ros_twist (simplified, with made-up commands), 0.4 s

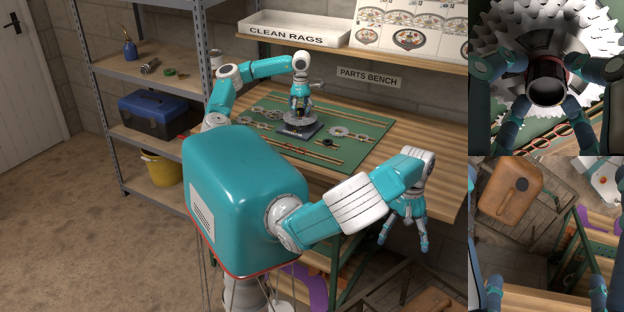R 294 -383 1002, 0 0 -100, 0 100 0, 126, tips 0 -73 123, 72 0 123, 0 72 123, -72 0 123. L 477 382 961, -1 0 -100, 47 -89 -1, 43, tips 0 29 124, 28 0 124, 0 -28 124, -28 0 123. Base. Camera -417 -983 1824, 33 77 -55, 90 -44 -7

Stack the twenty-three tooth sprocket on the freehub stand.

right_twist: {linear: {x: 0.000, y: 0.000, z: 0.000}, angular: {x: 0.00, y: 0.00, z: 0.00}}
right_gripper: {position: 0.126}
right_thumb: {thumb_x: 0.000, thumb_y: 0.000, thumb_z: 0.000}
right_index: {index_x: 0.000, index_y: 0.000, index_z: 0.000}
right_middle: {middle_x: 0.000, middle_y: 0.000, middle_z: 0.000}
right_ring: {ring_x: 0.000, ring_y: 0.000, ring_z: 0.000}
left_twist: {linear: {x: -0.007, y: 0.045, z: 0.089}, angular: {x: 0.00, y: 0.00, z: -0.18}}
left_gripper: {position: 0.093}
left_thumb: {thumb_x: 0.000, thumb_y: 0.065, thumb_z: -0.002}
left_index: {index_x: 0.063, index_y: 0.000, index_z: -0.002}
left_middle: {middle_x: 0.000, middle_y: -0.066, middle_z: -0.002}
left_ring: {ring_x: -0.065, ring_y: 0.000, ring_z: 0.000}
cmd_vel: {linear: {x: 0.000, y: 0.000}, angular: {z: 0.000}}
